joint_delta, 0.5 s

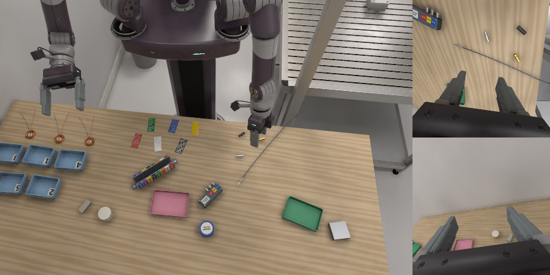R joints 39 -2 43 123 -53 -63 -158, 455 -301 413, 94 15 -29, 11 -98 -15, 94. L joints 18 12 63 91 20 1 26, 395 294 171, 22 6 -97, -87 46 -17, 59. Torso joints 903. Camera 928 154 1130, -48 -4 -88, -5 100 -2

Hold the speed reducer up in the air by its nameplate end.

R500507486509500499499500 L444546624215911702547500 T498
